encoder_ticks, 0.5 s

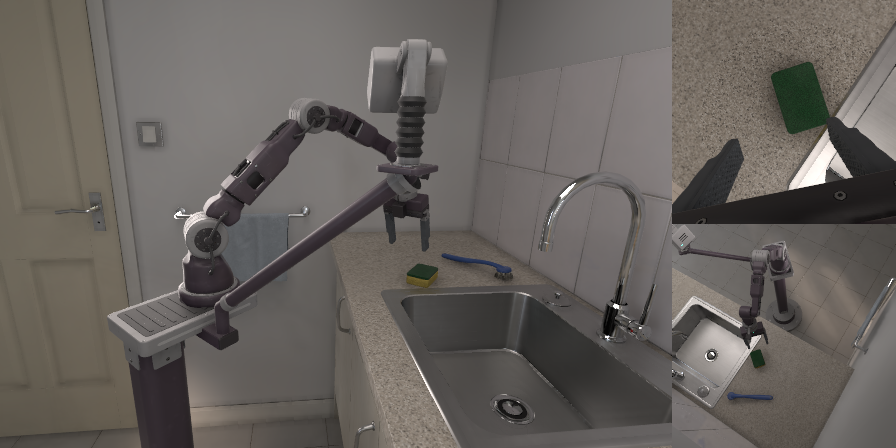R joints 27 39 7 77 4 49 -26, 590 -225 1034, 29 1 -96, 3 -100 0, 88. Camera -315 -684 1359, 76 60 -27, 62 -78 2
2358,2492,2123,2919,2091,2610,1750,88

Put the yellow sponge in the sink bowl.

2398,2587,2163,2795,2074,2638,1676,88
